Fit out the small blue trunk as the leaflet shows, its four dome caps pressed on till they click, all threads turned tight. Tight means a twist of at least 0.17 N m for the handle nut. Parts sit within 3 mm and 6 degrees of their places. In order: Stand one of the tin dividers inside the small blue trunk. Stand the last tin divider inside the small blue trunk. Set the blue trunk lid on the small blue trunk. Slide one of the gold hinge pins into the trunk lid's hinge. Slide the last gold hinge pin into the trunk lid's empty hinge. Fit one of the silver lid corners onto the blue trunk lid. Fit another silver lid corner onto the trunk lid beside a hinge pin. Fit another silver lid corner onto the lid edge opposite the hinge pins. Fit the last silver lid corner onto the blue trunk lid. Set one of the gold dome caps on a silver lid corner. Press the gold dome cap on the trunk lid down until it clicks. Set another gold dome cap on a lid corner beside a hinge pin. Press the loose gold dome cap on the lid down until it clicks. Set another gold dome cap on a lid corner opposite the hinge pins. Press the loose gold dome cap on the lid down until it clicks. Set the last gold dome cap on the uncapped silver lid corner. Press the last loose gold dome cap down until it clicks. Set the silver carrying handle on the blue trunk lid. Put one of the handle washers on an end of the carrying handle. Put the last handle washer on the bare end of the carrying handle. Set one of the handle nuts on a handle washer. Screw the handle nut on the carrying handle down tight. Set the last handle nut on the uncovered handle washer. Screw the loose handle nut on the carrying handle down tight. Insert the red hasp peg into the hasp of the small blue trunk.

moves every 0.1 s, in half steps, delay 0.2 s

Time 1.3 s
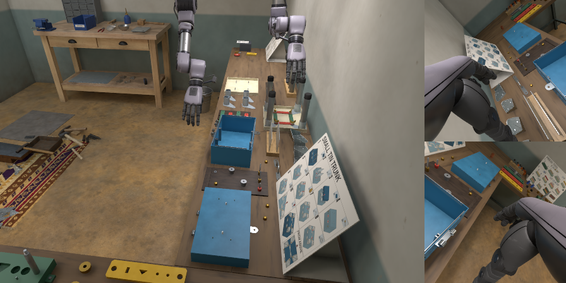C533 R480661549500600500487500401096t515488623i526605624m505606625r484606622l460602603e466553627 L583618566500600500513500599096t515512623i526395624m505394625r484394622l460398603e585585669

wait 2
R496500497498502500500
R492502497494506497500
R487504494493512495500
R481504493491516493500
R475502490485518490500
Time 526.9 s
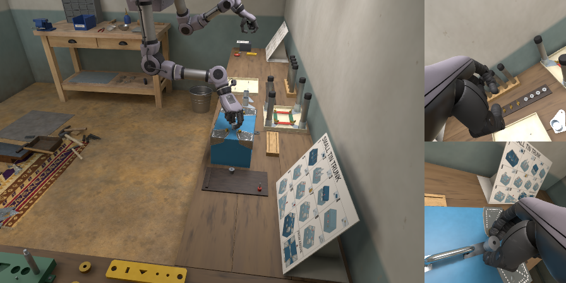C533 R521663538498600500574501433029t515525625i522569626m505569626r489540566l473538559e425608576 L553606713505600500400505506007t515469608i522438609m505457574r489460566l473462559e457599732

R500498500502394498500
R500500498504406497500
R500500498504428497500
R500500500504456499500
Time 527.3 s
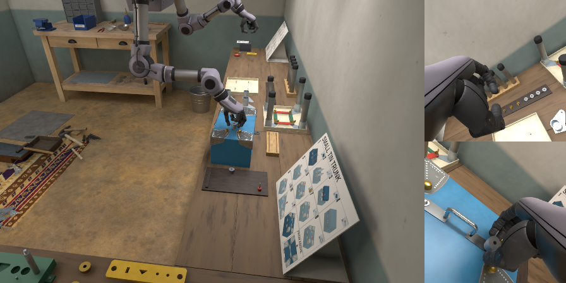C533 R521663538499600498600501504029t515525625i522569626m505569626r489540566l473538559e421604557 L553606713505600500400505506007t515469608i522438609m505457574r489460566l473462559e457599731

R500500502504480499500
R500500500502494500500
hold
hold
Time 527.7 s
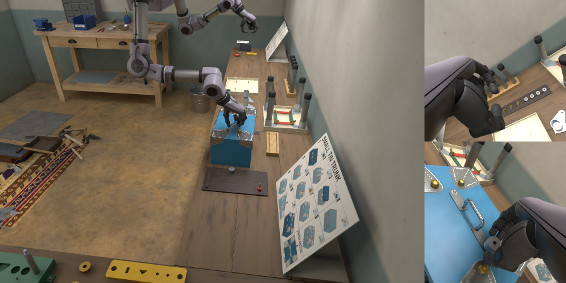C533 R521663538500600500595500532029t515525625i522569626m505569626r489540566l473538559e422602551 L553606713505600500400505506007t515469608i522438609m505457574r489460566l473462559e457599731

R504500499t500504500i500495500m500496500
R506498499t500506500i499494500m500494500
Ri499494500m500494500
Rt500501500i499493500m500494500
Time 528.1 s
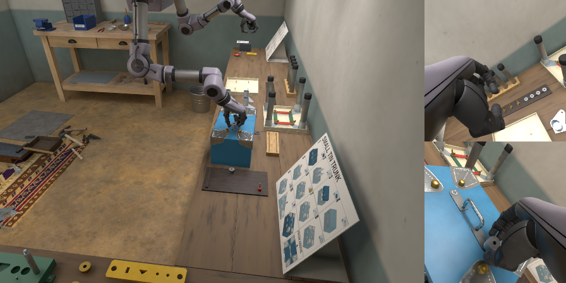C533 R522663538500600500595500532023t515528625i522565626m505566626r489540566l473538559e423602551 L553606713505600500400505506007t515469608i522438609m505457574r489460566l473462559e457599731

Ri500498499m500494499
Rm500494499
Rt500506499i500495499m500499499
R500500500500504500500t501512497i499492498m500497498r500500498l500500499
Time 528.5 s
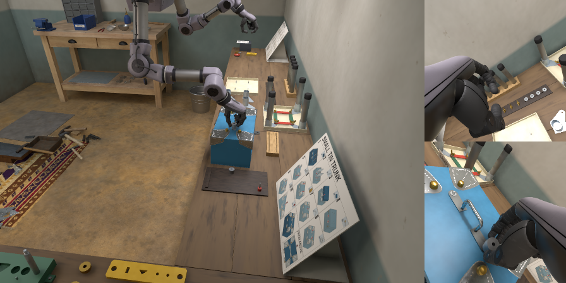C533 R522663538500600500595500532019t515527625i522562625m505560626r489540566l473538559e423602551 L553606713505600500400505506007t515469608i522438609m505457574r489460566l473462559e457599731

R500500500500522500500t501516496i499490498m500495498r500500497l500500497
R500502500500544500500m500495498
R500502500500572500500r500500497l500500498
R500502498500594502500t503516495i499490497m500495498r500500497l500500498
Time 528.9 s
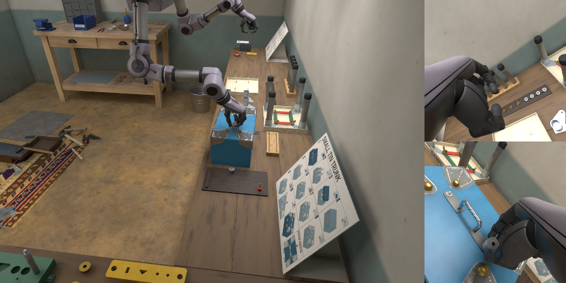C533 R522663538500600500599500515017t514529625i522561626m505559625r489540563l473538557e422603555 L553606713505600500400505506007t515469608i522438609m505457574r489460566l473462559e457599731

R502502500498602500500t504517495i499489496l500500498
R502500500498602500500t504519494i499488496m500494497r500500497l500500498
R502500502498604500500m500495498l500501498
R502500500498606502500t504519494r500501497l500501498
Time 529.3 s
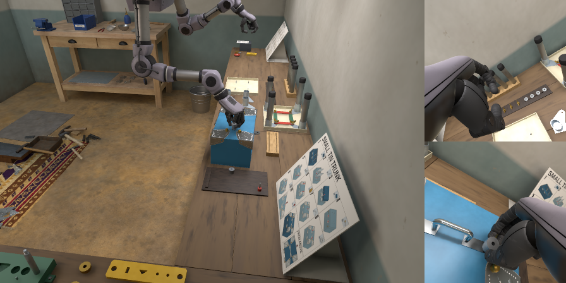C533 R522663537500600501584501446016t513529624i522561626m505558625r489540560l473538555e424608573 L553606713505600500400505506007t515469608i522438609m505457574r489460566l473462559e457599731

R502500500498606502500l500501498
R502500500498606502500
R502500500498606502500t505519494r500501499l500501498
R502500500498606502500
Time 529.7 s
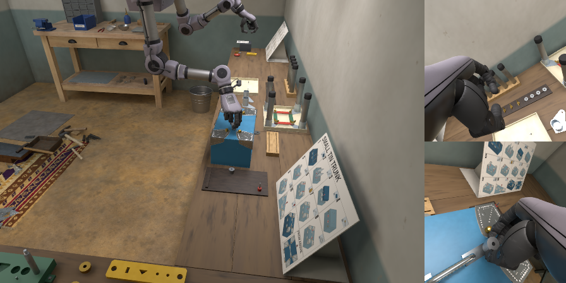C533 R521663537500600502521502402016t513529624i522561626m505558625r488541557l473539552e438608584 L553606713505600500400505506007t515469608i522438609m505457574r489460566l473462559e457599731

R502500500498608502500
R502500500498604502500
R504500497500604502500
R502500498500602502500
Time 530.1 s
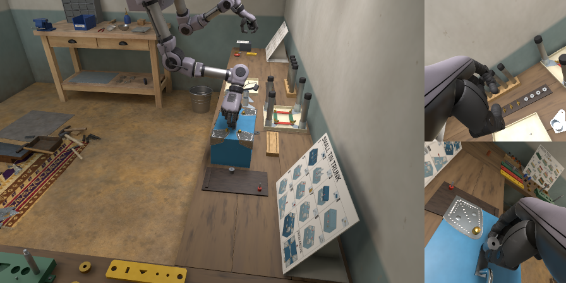C533 R521663537500600501445501416016t513529624i522561626m505558625r488542557l472540551e458603583 L553606713505600500400505506007t515469608i522438609m505457574r489460566l473462559e457599731

R502498498500582502500
R502498498500560502500t507519495r500501499l500501500
R501498496502534502500
hold
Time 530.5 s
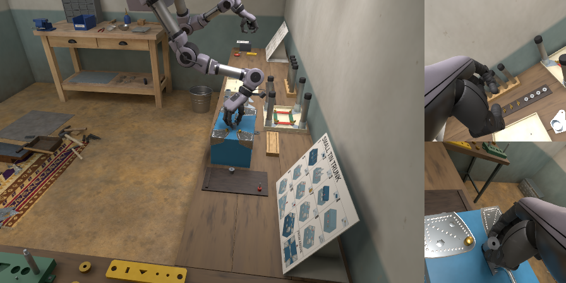C533 R521663538500600500407500463016t514529624i522561626m505559625r488542556l472540551e472596576 L553606713505600500400505506007t515469608i522438609m505457574r489460566l473462559e457599731

R501500496500502500500
hold
hold
R501498496t504514496i499490497m500496498
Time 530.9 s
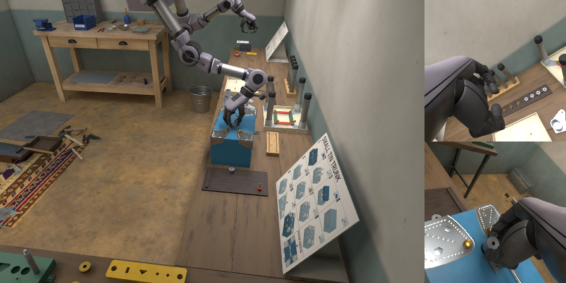C533 R521663538500600500405500468016t515529625i522561626m505559625r488543556l472541551e473596575 L553606713505600500400505506007t515469608i522438609m505457574r489460566l473462559e457599731

Rt501505499i500497499m500499499
Rt500499500i500501500m500501500
hold
R501496496t501499500i500501500m500501500
R501496496502496500500m500501500
R502498498500478500500t501498500i500503500m500503500
R502500500500456500500t500494499i501507499m500507499r500499503l500499502
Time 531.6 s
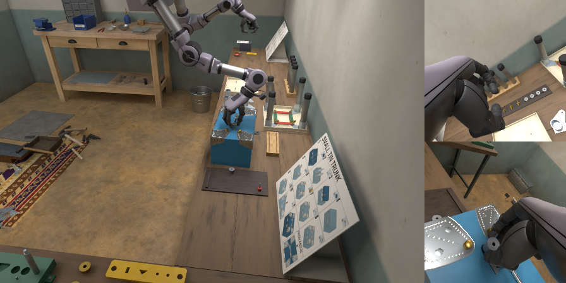C533 R521662537500600501405500468020t514527625i522563626m505561625r488543556l472541551e473596575 L553606713505600500400505506007t515469608i522438609m505457574r489460566l473462559e457599731

R500502502500428500500m500508499r500499505l501498505
R500502500500406498500t500498500m500506500r500499505l501497506
R498502502500398500500t500502500i500501500m500502501r500499505l500498505
R500502502500394500500i500499500m500499501r500499505l500499504
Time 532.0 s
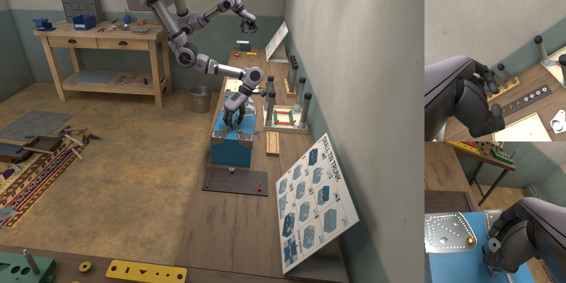C533 R522662537500600501426500433033t515522624i522569625m505569624r488542559l473539554e463601581 L553606713505600500400505506007t515469608i522438609m505457574r489460566l473462559e457599731

R500500502500396498500r500499504
R500500500500396498500r500499503
R500502500500398498500
R500500500500396498500
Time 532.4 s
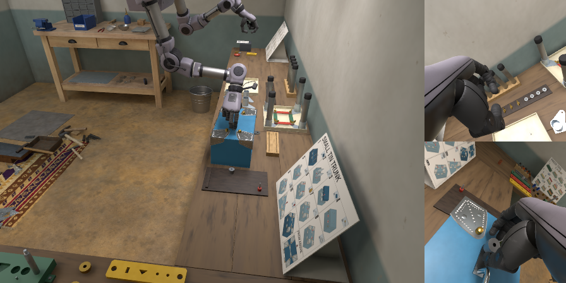C533 R522662537499600501495501400030t515524624i522569625m505569626r489541565l473537559e443607585 L553606713505600500400505506007t515469608i522438609m505457574r489460566l473462559e457599731

R498500502502396498500
R500500500502394498500
R500500500502398498500
R500500502502398498500
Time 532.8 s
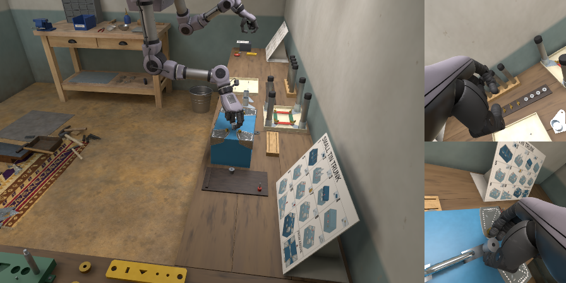C533 R522662537498600500568501426030t515524624i522569625m505569626r489540566l473537559e427608577 L553606713505600500400505506007t515469608i522438609m505457574r489460566l473462559e457599732

R500500502502396498500
R500498500504398497500
R500498500504416497500
R500500500504442499500
